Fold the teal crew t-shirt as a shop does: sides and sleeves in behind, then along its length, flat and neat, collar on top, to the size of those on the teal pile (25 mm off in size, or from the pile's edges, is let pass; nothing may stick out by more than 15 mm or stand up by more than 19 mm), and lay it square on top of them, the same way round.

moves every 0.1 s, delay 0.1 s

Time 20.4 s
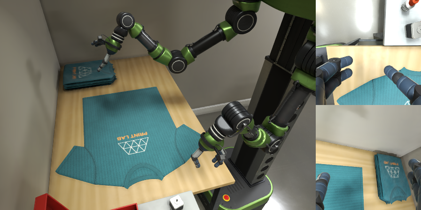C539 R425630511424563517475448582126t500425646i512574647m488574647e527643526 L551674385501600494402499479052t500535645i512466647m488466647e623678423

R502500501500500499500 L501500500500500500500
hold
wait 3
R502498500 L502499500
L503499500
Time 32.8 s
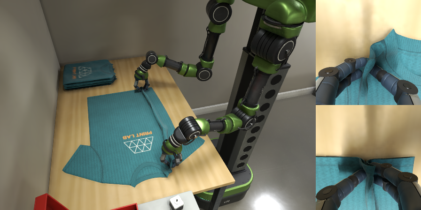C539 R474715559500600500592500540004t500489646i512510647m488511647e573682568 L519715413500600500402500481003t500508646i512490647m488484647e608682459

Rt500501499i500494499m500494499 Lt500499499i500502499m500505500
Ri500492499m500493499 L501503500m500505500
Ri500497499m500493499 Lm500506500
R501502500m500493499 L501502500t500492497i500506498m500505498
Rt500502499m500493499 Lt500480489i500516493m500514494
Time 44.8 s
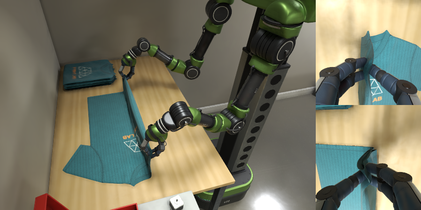C539 R452688553477597493589524539000t500490645i512504646m488503646e558680567 L497688406477597493405476481000t500507645i512490647m488490645e594680451

R517515505499500504500 L517515505499500504500
R517515506499500504500 L517515505499500504500
R517515506499500504500 L517515505499500504500
R516515505498500504500 L516515505499500504500
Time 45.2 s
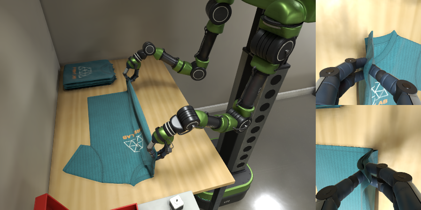C539 R457693554472596492588528539000t500490645i512504646m488503646e566681568 L502693407473596492406472481000t500507645i512490647m488490645e601681455

R516515505499500504500 L516515505499500504500
R516515505499500504500 L517515505499500504500
R517515506499500504500 L517515506499500504500
R517515506499500504500 L517514505498500504500
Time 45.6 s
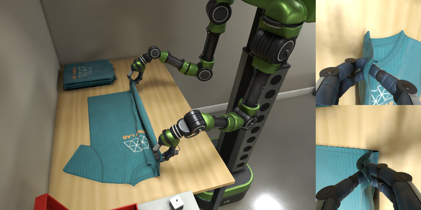C539 R462698556468594491586533538000t500490645i512504646m488503646e576682568 L507698409468594491407467481000t500507645i512490647m488491645e610682460

R517514505498500504500 L517514505498500504500
R517514505499500504500 L517514505498500504500
R517514505499500504500 L517514505499500504500
R517514506499500504500 L517514506499500504500
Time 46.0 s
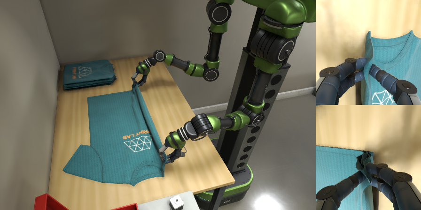C539 R468704558463592489584538538000t500490645i512504646m488503646e589682568 L514704411463592489409462482000t500507645i512490647m488491645e621682467

R518513506499500504500 L518513506499500504500
R518513506499500504500 L518513506499500504500
R517512505499500504500 L518512505499500504500
R516511505499500503500 L516511505499500503500
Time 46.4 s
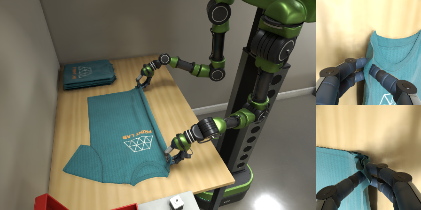C539 R474709560459590488582543537000t500490645i512504646m488503646e598681567 L520709413459590488411457483000t500507645i512490647m488491645e628681473

R514509504499500503500 L514509504499500503500
R511507504499500502500 L511507503
R508505503499500502500 L508504502
R505503502 L506503502499500501500
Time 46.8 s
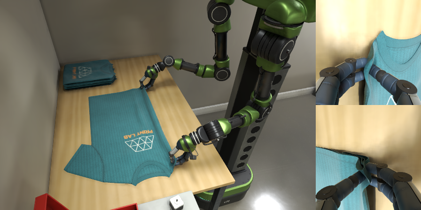C539 R478712561456589487581546537000t500490645i512504646m488503646e603680566 L524712414456589487413454483000t500507645i512490647m488491645e632680477

hold
hold
hold
hold
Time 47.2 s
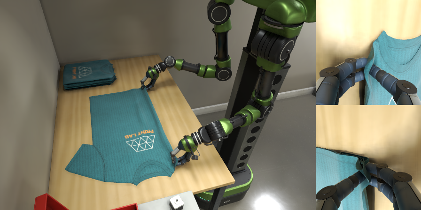C539 R479713561455588486580547537000t500490645i512504646m488503646e604680565 L525713415455588486413454484000t500507645i512490647m488491645e633679478

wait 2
Rt500527483i500479488m500481489 Lt500472481i500523488m500518491
R501499500t500506495i500501497m500502498 Lt500495494i500503496m500500498
R501499500500500499500t500480501i500525501m500526502 L501498500501500499500t500523500i500479500m500478502
R502498500t500471501i500530501m500529502 Lt500531501i500472501m500471502
Rt500468502i500534501m500534501 L501498500t500535501i500470501m500471501
R502498501500500499500t500483500i500519499m500519499 Lt500518500i500484500m500485500
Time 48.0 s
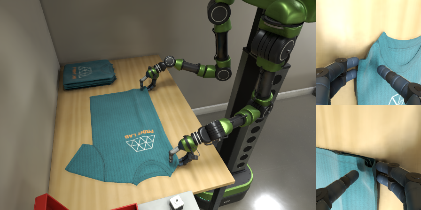C539 R480713561456589486581546537039t500470646i512526647m488525647e604680565 L525712415456589487413454483040t500529646i512471647m488472646e633679478

Rt500495499i500510499m500514499 L502500501500500499500t500506500i500491500m500489501
R502501501i500507500m500511500 L502500501i500493500m500491501
R502500500501500499500t500501500m500510500 L502500501500500499500i500493500m500491501
Ri500506501m500510501 L502500501501500499500m500490501
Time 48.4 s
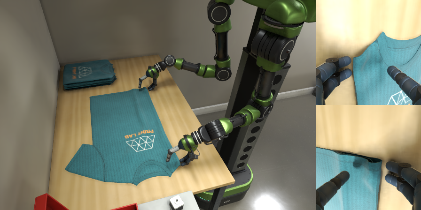C539 R480712561457589486581545537060t500460645i512538646m488536646e604680565 L525711415457589487412455483060t500540646i512462646m488464646e633679477

R503500500500500499500m500510501 L502500501i500495501
R503500501500500499500 L503500501500500499500m500491501
R503500501 L503500501500500499500m500492500
R503500501501500499500 L503500501
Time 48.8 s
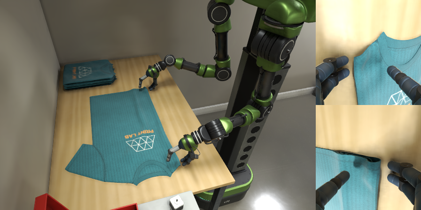C539 R480711562458590487582544537063t500460645i512541647m488540646e604680565 L526711415458590487412456483064t500540646i512459647m488460647e633679477

R504500500 L503500501501500499500i500499500
R504499500500500499500i500501500 L503499501
R504499500500500499500i500498500 L503499501500500499500i500501500m500496500
R503499501500500498500i500497500m500504501 L503499501500500499500i500503500
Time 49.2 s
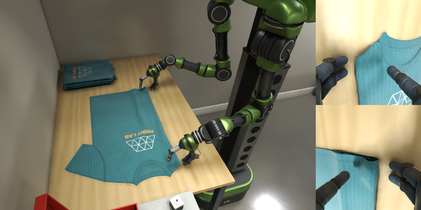C539 R481711562459590487582543537065t500460645i512542647m488542646e604680565 L526711415459590488411457482065t500540646i512458647m488457646e633679477

R504498501501500498500m500502501 L504498501500500498500m500499501
R505498502501500497500 L505498501501500497500
R508498503501500496500m500499500 L507497502501500496500m500503500
R510498503501500496500m500496499 L509497503501500496500m500505500
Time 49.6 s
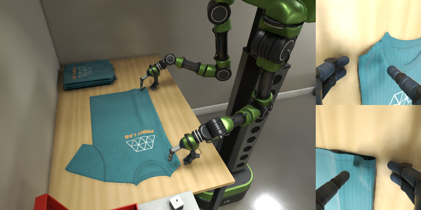C539 R483711562461591488584540537065t500460645i512540647m488544647e604680565 L528710415461591488410460482065t500540646i512460647m488456647e633679478

R511498503501500496500m500495499 L511498503501500496500
R512497504501500496500 L512498504502500496500m500503500
R511497504501500496500 L512497504502500495500
R510497504502500495500 L511497503502500495500
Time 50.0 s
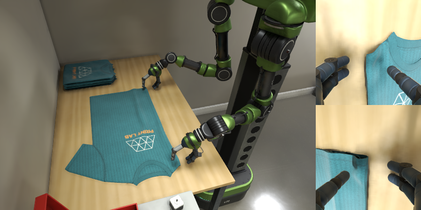C539 R487710563467594489586535538063t500460645i512540647m488540646e605679565 L532710417467594490408465482062t500540646i512460647m488460647e633679478

R508497502502500495500 L508497502501500495500
R506496502502500495500 L506496502501500496500
R503494501501500495500 L503495501501500495500
R501492500502500495500 L501492500502500494500
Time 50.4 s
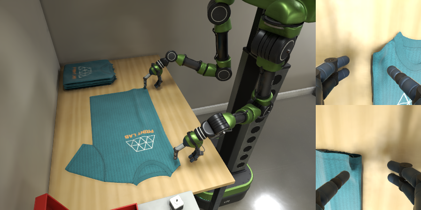C539 R489709564472596491588529538063t500460645i512540647m488540646e604680565 L535708417472596491406471481062t500540646i512460647m488461647e633679478

R500489499502500494500 L499489500502500494500
R499486499502500493500 L499486500502500494500
R499482500502500493500 L499483500502500494500
R499480500502500493500 L499480500502500493500
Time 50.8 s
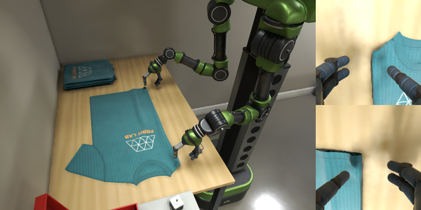C539 R489705564479598493589522539063t500460645i512540647m488540646e600681566 L534705417478597493405478480062t500540646i512460647m488461647e629680475

R499477500502500494500 L499477499502500493500
R498475500502500494500 L498475499503500493500
R497474499502500493500 L497474499503500493500
R496474499502500493500 L496474499502500494500
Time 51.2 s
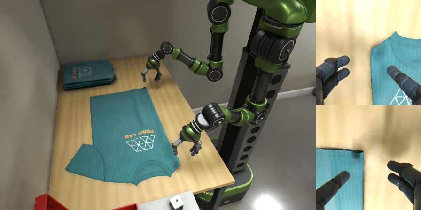C539 R489696564487599496591513539063t500460645i512540647m488540646e588682568 L533696417488599497403487480062t500540646i512461647m488461647e620682467

R497481499 L498482499501500496500
hold
L501497500
hold
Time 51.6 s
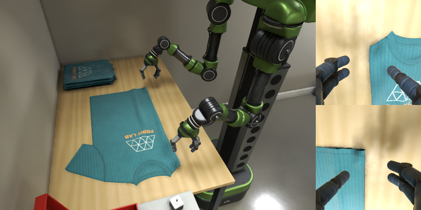C539 R487692564492600497591509539063t500460645i512540647m488540646e582682568 L533691417491600497402491480062t500540646i512461647m488461647e615682464

hold
hold
hold
R500500500
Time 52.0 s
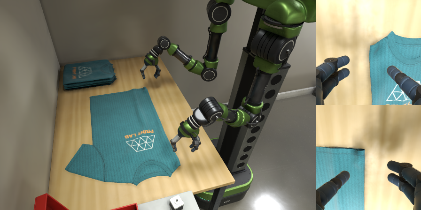C539 R488691564492600497591509540063t500460645i512540647m488540646e582682568 L533691417491600497402491480062t500540646i512461647m488461647e615682464

R500500500 L500500501
hold
hold
hold
R498500499 L498499499
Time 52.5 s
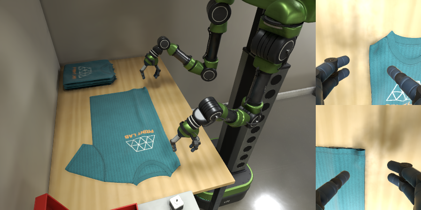C539 R487692564492600497591509540063t500460645i512540647m488540646e582682568 L532691417491600498402491480062t500540646i512461647m488461647e615682464

R495500498 L495499498
R490500497 L490500496500501499500
R484499495500499499500 L485500495
R477499493 L478500493501501499500
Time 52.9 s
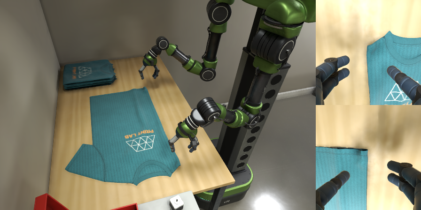C539 R485692563492600497591509540063t500460645i512540647m488540646e580682568 L530691416492600498402492480062t500540646i512461647m488461647e613682463

R471500491500499498500 L472500491501501498500
R467500489501500498500 L467500489
R464500488501499498500 L464500489500501498500
R462500487 L463501489
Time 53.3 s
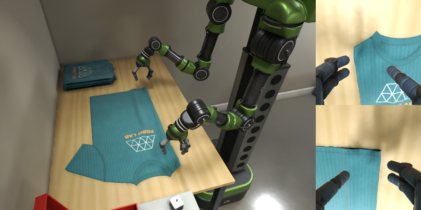C539 R473692559495600498591505541063t500460645i512540647m488540646e566681568 L518692412495600499402495481062t500540646i512461647m488461647e602681455

R462501488500499499500 L463501489500501498500
R463501488500499499500 L463501488
R463501488501499498500 L464501489501501498500
R464501488 L464501489
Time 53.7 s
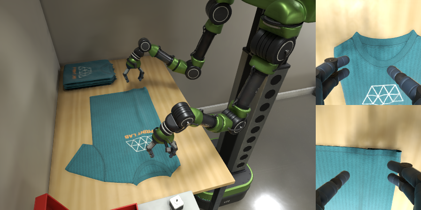C539 R459693555497600499591503542063t500460645i512540647m488540646e553678567 L504693408497600499402497482062t500540646i512461647m488461647e590678449

R464502488501499498500 L465502489501501499500
R464502489 L465502489500501499500
R465502489500499499500 L466503489500501498500
R465503489 L466504490
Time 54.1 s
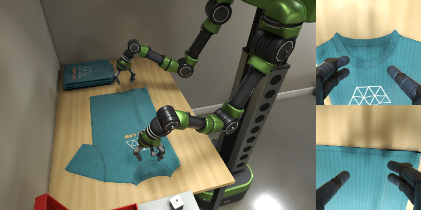C539 R447694551500600500590500543063t500460645i512540647m488540646e543675565 L493694404500600500401500483062t500540646i512461647m488461647e581675445

R466506489500500500500 L466506490
R466509489 L467509490
R467513489 L467513490
R467516489 L468517490
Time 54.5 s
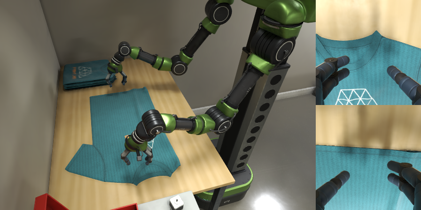C539 R433697546501600500590499543063t500460645i512540647m488540646e531668563 L479697400501600500401501484062t500540646i512461647m488461647e570668440

R468519489 L469519491
R470520490 L471520491
R473519491 L473519492
R478517492 L478517494
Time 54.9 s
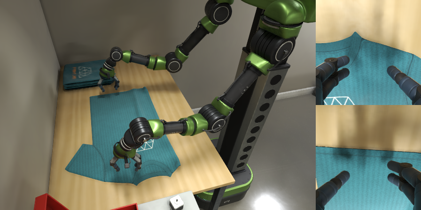C539 R422704542501600500590499543063t500460645i512540647m488540646e523662561 L468704397501600500401501484062t500540646i512461647m488461647e562663437

R482514494 L483514495
R488509496 L489510497
R493505498 L493505497
R497502499 L497502499
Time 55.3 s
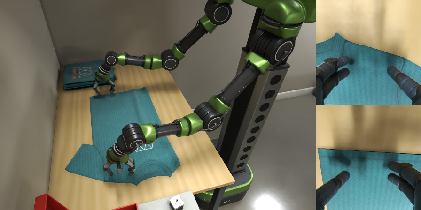C539 R416709541500600500590500543063t500460645i512540647m488540646e518658560 L463709395501600500401501484062t500540646i512461647m488461647e558659436

hold
hold
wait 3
R502498501 L502498500
hold
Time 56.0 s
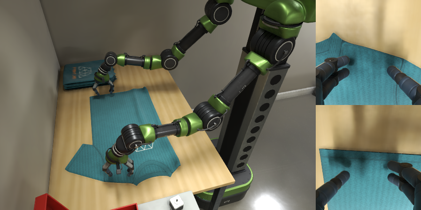C539 R416709540500600500590500543063t500460645i512540647m488540646e518658560 L462709395500600500401500484062t500540646i512461647m488461647e558659436

hold
R502499500
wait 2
R501502500 L501502501
R501507500 L501507501
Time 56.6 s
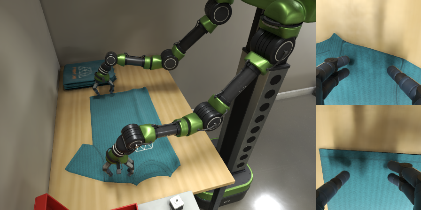C539 R416709541500600500590500543063t500460645i512540647m488540646e518658560 L463709395500600500401500484062t500540646i512461647m488461647e558659436

R501511500 L501511501
R501513500 L501513500
R501512500 L501513500
R501511501 L501511500
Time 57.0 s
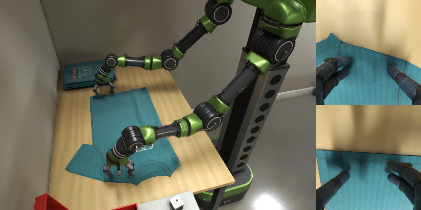C539 R416712540500600500590500543063t500460645i512540647m488540646e518658560 L463712395500600500401500484062t500540646i512461647m488461647e558659436

R501509501 L502509500
R502507501 L502507501
R501506500 L502507501
R501505500 L501506500
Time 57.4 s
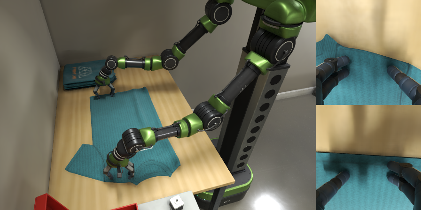C539 R416715541500600500590500543062t500460645i512539646m488539646e518658560 L463715395500600500401500484062t500541646i512461647m488461647e558659436

R501504500 L501505500
Rm500500501 L501504501
R501503500 Lt500499500
Li500501500
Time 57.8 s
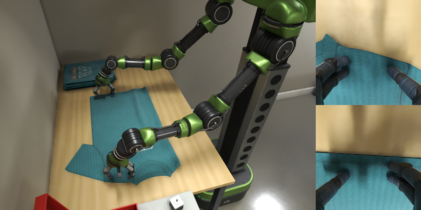C539 R416715541500600500590500543062t500460645i512539646m488539646e518658560 L463715395500600500401500484062t500540646i512460647m488461647e558659436

hold
L502503501m500501500
R501502500
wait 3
R502502501t500505500i500495500m500495500 Lt500495500i500505500m500505500
R503502501 L503503501
R504503502t500505500i500495500m500495500 L505503501t500495500
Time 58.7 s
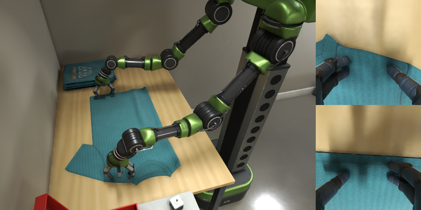C539 R416715541500600500590500543059t500462645i512538647m488538647e518658560 L463715395500600500401500484059t500539646i512462646m488462646e558659436

R505502502t500505500i500495500m500495500 L506503501t500495500i500505500m500505500
R505502502t500505500i500495500m500495500 L506504501t500495500i500505500m500505500
R505503502t500505500i500495500m500495500 L506504501t500495500i500505500m500505500
R505503502t500505500i500495500m500495500 L506503501t500495500i500505500m500505500
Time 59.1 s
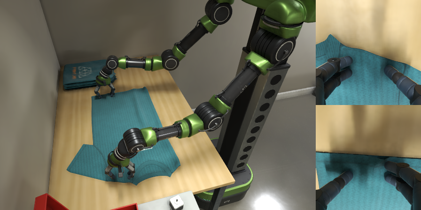C539 R418715541500600500590500543049t500467645i512533646m488533646e519659560 L464715395500600500401500484050t500534646i512467646m488467646e559661436

R505503502t500505500i500495500m500495500 L506503501t500495500i500504500m500504500
R505503502t500505500i500495500m500495500 L506504501t500495500i500504501m500504501
R505503502t500505500i500496500m500495500 L506504501t500495500i500504501m500504501
R505503502t500505500i500496500 L506504501t500495500i500504500m500504500
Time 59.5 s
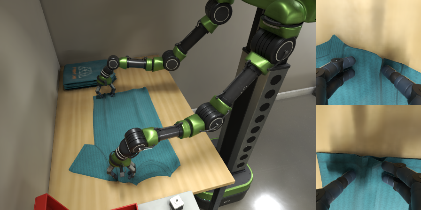C539 R419715542500600500590500543041t500471645i512529646m488529646e520660560 L465715396500600500401500484042t500530646i512471646m488471646e560661437

R505503502t500505500i500496500m500496500 L506504501t500495500i500505500m500505500
R505503503t500505500i500496500m500496500 L506504501t500495500i500505500m500505500
R505503503t500505500i500496500m500496500 L506503501t500495500
R506503503t500505500i500496500m500496500 L506504501t500495500i500505500m500505500
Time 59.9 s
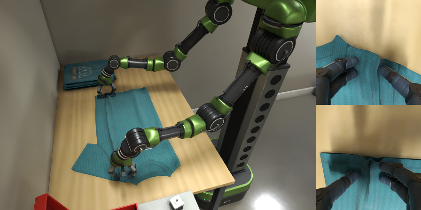C539 R420715542500600500590500543030t500477645i512524646m488524646e522662561 L467715396500600500401500484030t500525646i512477646m488477646e562663437

R506503502t500505500i500496501m500496501 L506504501t500495500i500504500m500504500
R506503502t500505500m500496501 L506504501t500494500i500504500m500504500
R505503502t500505500i500496501m500496501 L506504501t500495500i500504500m500504500
R505503503t500505500i500496500m500495500 L506504501t500495500i500504501m500504501
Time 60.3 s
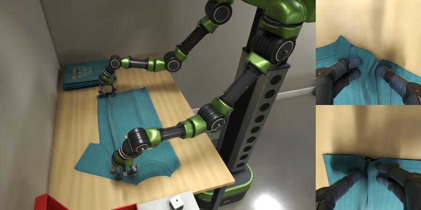C539 R421715543499600499590501543020t500482646i512519646m488519647e523663561 L468715396500600500401500484021t500520646i512482646m488482646e563664438

R506503503t500505500i500496500m500495500 L507504501t500495500i500504501m500504501
R506503503t500505500i500496500m500495500 L507504501t500495500i500504500m500504500
R505503502t500505500i500496500m500495500 L507504501t500495500i500505500m500505500
R505503502t500505500i500496501m500495500 Lt500494500i500505500m500505500
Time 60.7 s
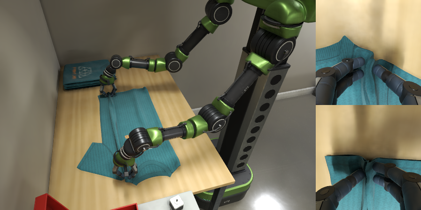C539 R422715543499600499590501543011t500486646i512515646m488514646e524663562 L469715396500600500401500484012t500516646i512486647m488486647e564664438

Rt500505500i500496501m500495500 Lt500499500
Rt500506500i500496500m500495500 Li500505500m500505500
R502504501t500501500i500495500m500494500 L503504501i500505500m500505500
Rt500500499i500494500m500494500 Li500505500m500505500
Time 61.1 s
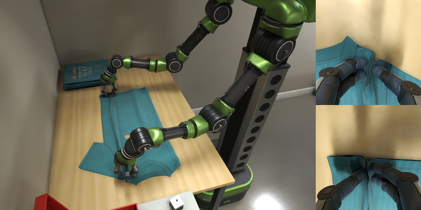C539 R423715544499600499590501543004t500489646i512511647m488510647e525664562 L470715396500600500401500484006t500514646i512491647m488490647e565665438

Rm500493499 Li500506500m500506500
Ri500493499m500498499 Li500506500m500506500
Ri500493499 Li500506499m500506499
Lt500489496i500507497m500507497
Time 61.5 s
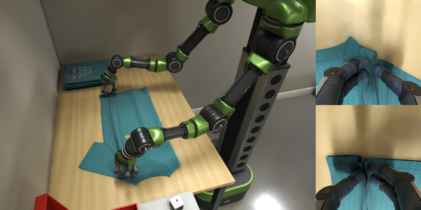C539 R423715544500600499590500543003t500487646i512506647m488507647e525664562 L470715396500600500401500484003t500516646i512496647m488495647e565665438

Rt500510496i500494497m500492497 Lt500476489i500516491m500516491
Rt500522489i500485492m500482492 Lt500466480i500524485m500524485
Rt500532480i500477485m500473485 Lt500465478i500525484m500525484
Rt500533478i500475484m500473484
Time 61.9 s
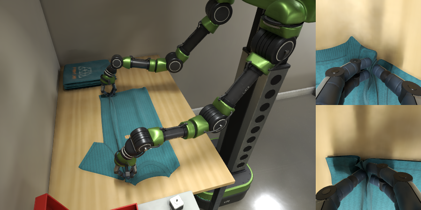C539 R423715544500600500590500543000t500489645i512504646m488506647e525664562 L470715396500600500401500484000t500514645i512497646m488497646e565665438

Ri500476485 Lt500466479
hold
Rt500531480i500476486
hold
hold
Rm500474485
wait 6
R502502501 L502503501
R503501501 L503501501
R505498502 L505499501
R507495502 L508496502
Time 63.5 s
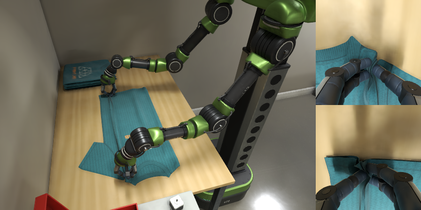C539 R424715544500600500590500543000t500490645i512504646m488505646e526664562 L470715397500600500401500484000t500514645i512497646m488497646e565665438

R509491503 L510492503500500500500
R510487504 L511488503
R511485504500500501500 L512486503500500501500
R511486504 L511486503
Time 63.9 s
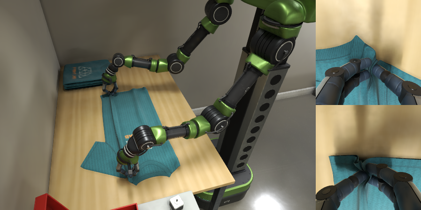C539 R427711545500600500590501543000t500490644i512503646m488505646e529666562 L474711397500600500401500484000t500514645i512497646m488497646e568667439

R511486504 L512487504
R510486504 L511487503
R510488503 L510488502
R508490503 L508489502
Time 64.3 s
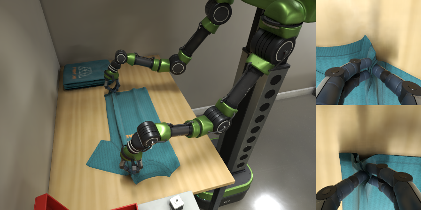C539 R430707546499600500590501543000t500490644i512503646m488505646e531668563 L477707399499600500401499484000t500514645i512497646m488497646e570669440

R506493502500499501500 L506492502
R504495501 L504495501
R502497501
hold
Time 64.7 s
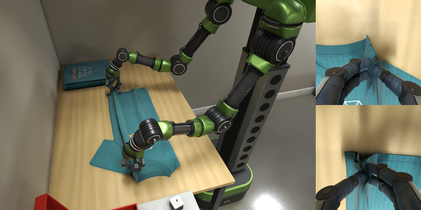C539 R432705546498600500590502544000t500490644i512503646m488505646e532669563 L479705399499600500401499484000t500514645i512497646m488497646e571670441

L501499500
L501499500499500501500
hold
hold
L501499500500500500500
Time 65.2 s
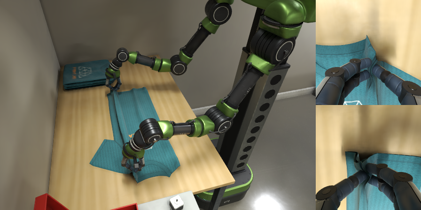C539 R431705547498600500590502544000t500490644i512503646m488505646e532669563 L479705399499600499401498484000t500514645i512497646m488497646e572670441

hold
hold
R502498501 L502498501
R504497501 L504497501
R507494502 L507494502
